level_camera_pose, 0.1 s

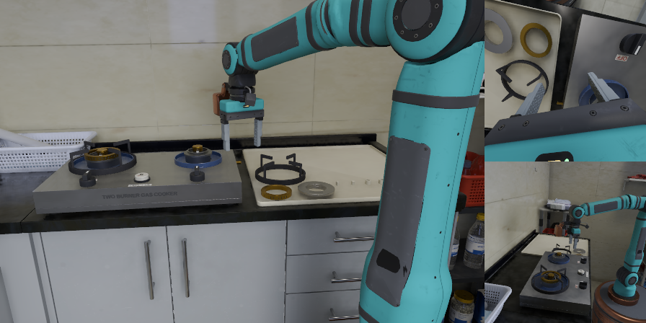R -4 265 998, -1 100 0, -89 -1 -47, 84. Camera 402, 0 30 95, 100 2 0
R499566499499600500411499453084

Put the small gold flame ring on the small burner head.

R515574492500600500421500438099
